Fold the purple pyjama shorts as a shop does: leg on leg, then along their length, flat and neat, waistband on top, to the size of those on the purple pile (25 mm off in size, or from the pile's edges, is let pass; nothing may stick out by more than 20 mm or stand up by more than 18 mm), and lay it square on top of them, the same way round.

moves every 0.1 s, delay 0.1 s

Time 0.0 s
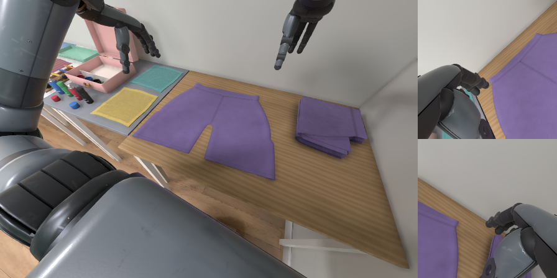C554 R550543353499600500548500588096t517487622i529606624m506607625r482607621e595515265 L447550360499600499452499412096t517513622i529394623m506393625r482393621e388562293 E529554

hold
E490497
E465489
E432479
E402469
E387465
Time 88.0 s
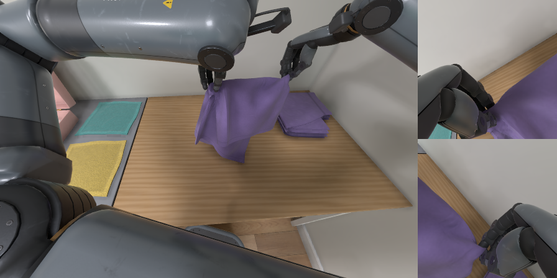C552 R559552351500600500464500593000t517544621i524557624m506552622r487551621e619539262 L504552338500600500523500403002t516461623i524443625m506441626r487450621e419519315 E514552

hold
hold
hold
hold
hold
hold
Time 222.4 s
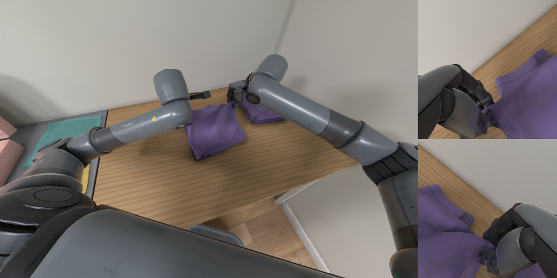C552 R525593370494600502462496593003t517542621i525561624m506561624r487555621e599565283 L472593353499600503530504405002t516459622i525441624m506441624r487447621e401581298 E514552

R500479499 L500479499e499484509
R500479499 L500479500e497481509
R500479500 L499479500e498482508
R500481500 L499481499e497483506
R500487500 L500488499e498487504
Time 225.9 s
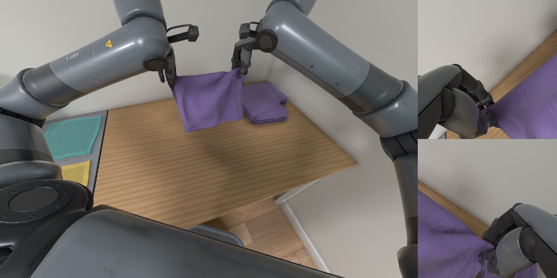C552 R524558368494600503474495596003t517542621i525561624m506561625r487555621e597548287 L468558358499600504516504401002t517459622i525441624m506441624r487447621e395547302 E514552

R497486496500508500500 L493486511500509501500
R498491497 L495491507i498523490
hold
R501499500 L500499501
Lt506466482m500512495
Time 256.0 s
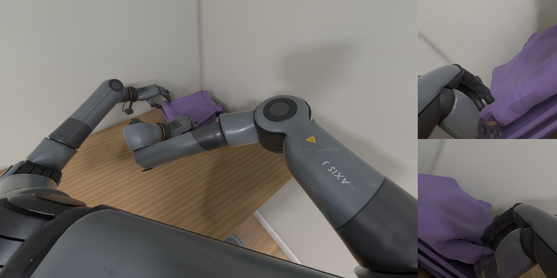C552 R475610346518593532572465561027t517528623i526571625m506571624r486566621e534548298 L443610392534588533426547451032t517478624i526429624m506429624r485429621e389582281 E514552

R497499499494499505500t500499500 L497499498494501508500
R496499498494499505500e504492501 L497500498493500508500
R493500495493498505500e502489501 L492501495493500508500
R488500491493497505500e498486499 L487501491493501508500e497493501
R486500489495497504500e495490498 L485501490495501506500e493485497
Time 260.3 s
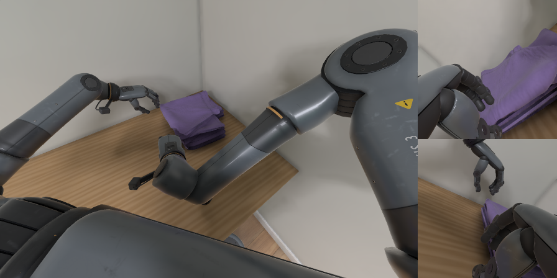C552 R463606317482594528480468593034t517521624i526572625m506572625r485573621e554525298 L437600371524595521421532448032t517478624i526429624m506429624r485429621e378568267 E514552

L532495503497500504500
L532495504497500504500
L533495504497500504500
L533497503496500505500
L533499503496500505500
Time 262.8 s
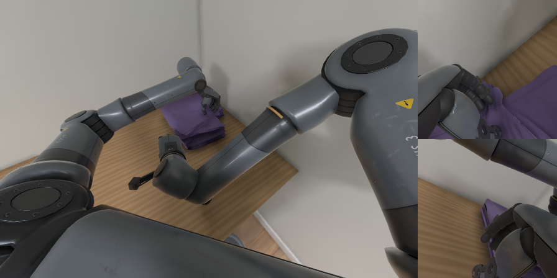C552 R463605317481594528480468593034t517521624i526572625m506572625r485573621e554524299 L500611379488599493417486446032t517478624i526429624m506429624r485429621e416571314 E514552

L500505500
L500504500
Lm500499501
Li500499501
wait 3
L500503501i500498500
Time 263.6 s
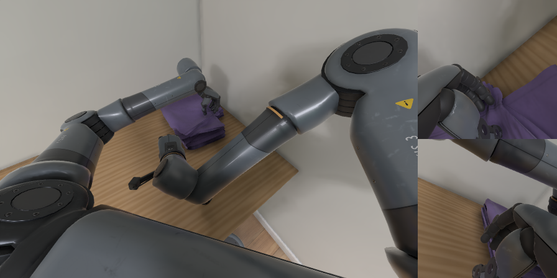C552 R463605317482594529480468593034t517521624i526572625m506572625r485573621e554524299 L500611379489599493417487446032t517478624i526430625m506429624r485429621e416571314 E514552

L502503502m500498501
L503503503
L504503504
L505503504i500498500
L505502504t500499500m500497501
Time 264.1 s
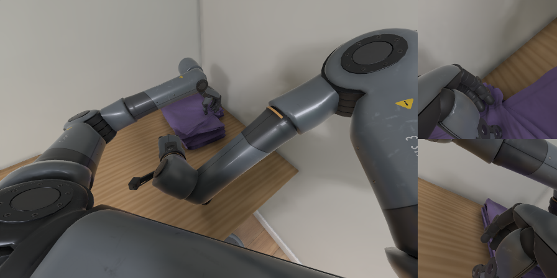C552 R463605317482594529480468593034t517521624i526572625m506572625r485573621e554524299 L501612380488599493417486446031t517478624i526430625m506430624r485429621e418571315 E514552

L505502504
hold
Lm500496501
Li500497500
hold
Lm500496501
L503502502
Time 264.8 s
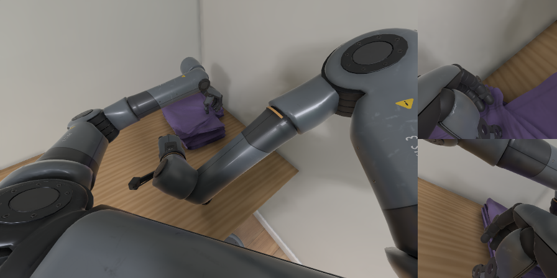C552 R463605317482594529480468593034t517521624i526572625m506572625r485573621e554524299 L503612381488599493417486446032t517478624i526429624m506430624r485429621e420571316 E514552

L504502504m500495501
L505501505t500499500i500498501
L505501505i500498501
L505502505
L505502504
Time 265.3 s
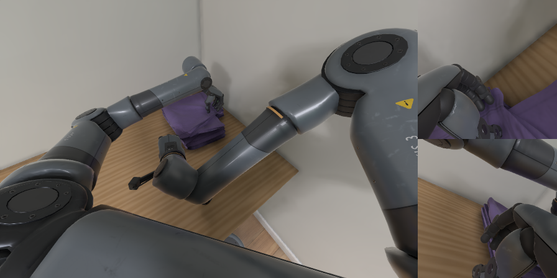C552 R463605317482594529480468593034t517521624i526572625m506572625r485573621e554524299 L504612383488599492417486446032t517477624i526429625m506429624r485429621e422571317 E514552

L504502503
Lm500496502
hold
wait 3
L501500500
L501491500
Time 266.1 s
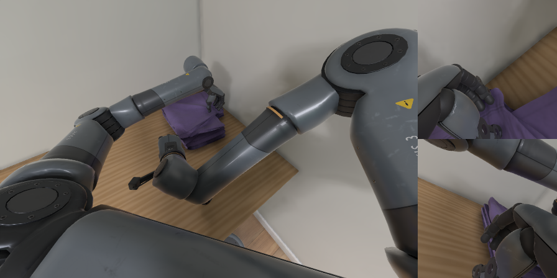C552 R463605317482594529480468593034t517521624i526572625m506572625r485573621e554524299 L505612384488599493417486446032t517477624i526429625m506429625r485429621e423571318 E514552

L500481502m500497501
L494480511501500499500i500499500
L488485519502500499500t500501500i500501500m500502499
L485489524503500499500i500502500m500503499
L485490525504500499500m500503499
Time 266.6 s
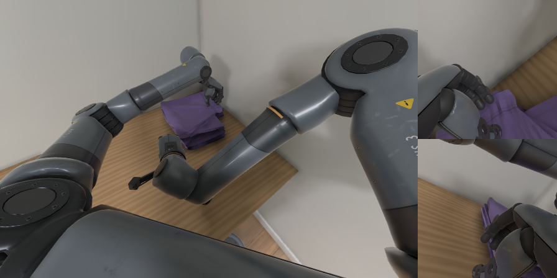C552 R463605317481594528480468593034t517521624i526572625m506572625r485573621e554524299 L502604388489599494417487446034t517477624i526427625m506426626r485429621e423568319 E514552

L485494526
L485499525502500500500
L485501526502500499500
L485502526502500499500
L484501525
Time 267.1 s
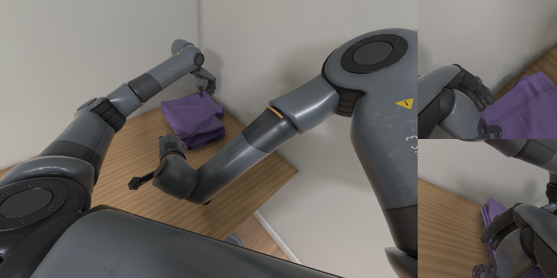C552 R463605317482594528480468593034t517521624i526572625m506572625r485573621e554524298 L494602403491600498417491445032t517478624i526429625m506429625r485429621e426565321 E514552

L486501523502500499500
L492501514
hold
L500499500
hold
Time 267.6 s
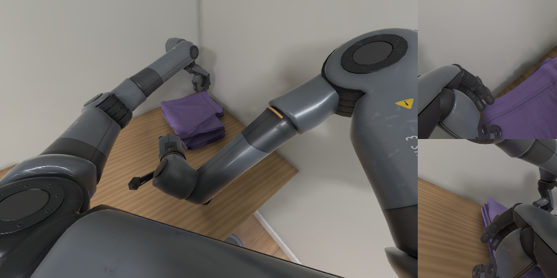C552 R463605316482594528480468593034t517521624i526572625m506572625r485573621e554524298 L489603412492600500416493445032t517478624i526429625m506429625r485429621e430563322 E514552

L500501500500500501500
L499505501498500502500
L499508502497500503500
L499510503496500504500
L499510502496500504500
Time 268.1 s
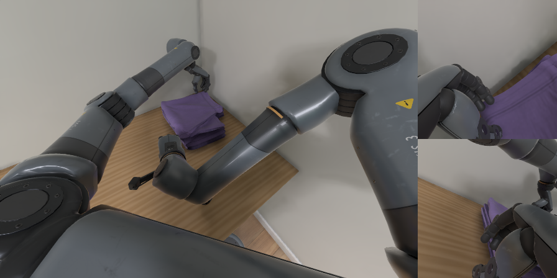C552 R463605317482594528480468593034t517521624i526572625m506572625r485573621e554524298 L488605412489599498417490446032t517478624i526429625m506429625r485429621e433562323 E514552

L500510501
L500509501500500501500
L499510501
L498510501
L499507500
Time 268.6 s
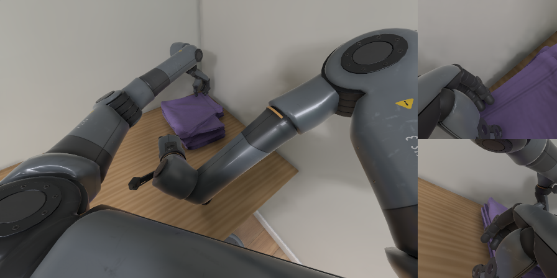C552 R463605317482594528480468593034t517521624i526572625m506572625r485573621e554524298 L488610413485599495417485446032t517478624i526429625m506429625r485429621e437562324 E514552

hold
hold
hold
L499501502
L498501503i500499499
L498501504
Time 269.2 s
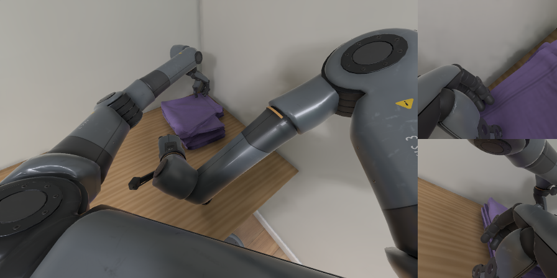C552 R463605317482594528480468593034t517521624i526572625m506572625r485573621e554524299 L487612414485599495417485446032t517478624i526429625m506429625r485429621e438563324 E514552

L498501505
L498501504
L498501504m500499500
Li500500501
hold
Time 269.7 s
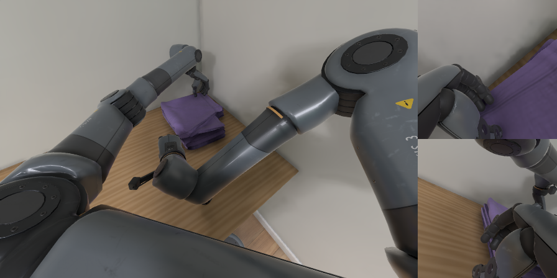C552 R463605317482594528480468593034t517521624i526572625m506572625r485573621e554524299 L486612416485599495417485446032t517478624i526429624m506429625r485429621e441562325 E514552

Lt500499500m500499500
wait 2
L500502500
L500504500t499500500
hold
Li500499500
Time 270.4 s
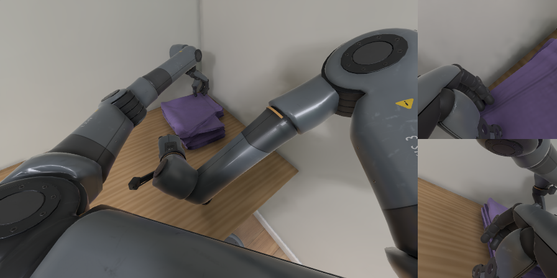C552 R463605317482594528480468593034t517521624i526572625m506572625r485573621e554524299 L486612416485599495417485446031t517477624i526429625m506429624r485429621e441562325 E514552

hold
hold
L499490500
L498478498e493490502
L493477493500500499500e479493498
L486483488501500498500t501500500
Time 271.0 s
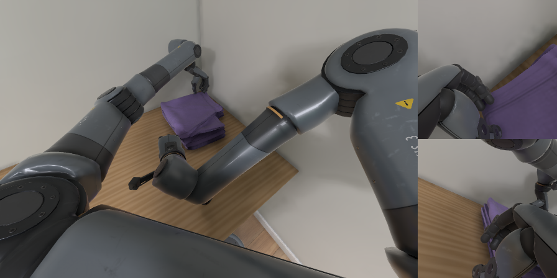C552 R463605316481594528480468593034t517521624i526572625m506572625r485573621e554524298 L486606415485599495417485446032t516477624i526429625m506428624r485429621e439560324 E514552

L483486486502500497500m500501500
L482488485502500497500
L477493483502500496500
L471498480502500495500
L468500479503500495500
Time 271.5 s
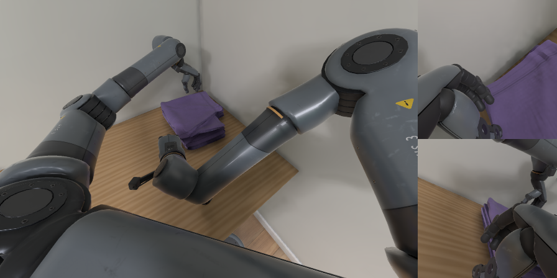C552 R463605317481594528480468593034t517521624i526572625m506572625r485573621e554524298 L475601407491600499417492445032t517477624i526429625m506429624r485429621e420562319 E514552

L468501479503500495500
L468501479502500495500
L469501479502501496500
L469501479502501496500
L471501480502500496500
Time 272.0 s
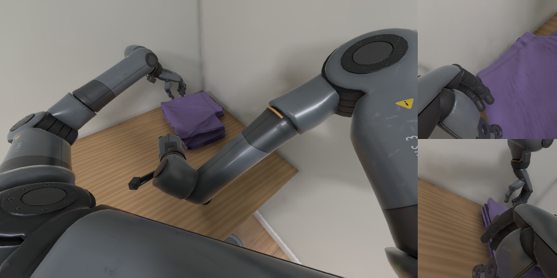C552 R463605317481594528480468593034t517521624i526572625m506572625r485573621e554524298 L458601395500600505416503446032t517477624i526429625m506429624r485429621e399564304 E514552

L482500488502500497500
hold
hold
hold
hold
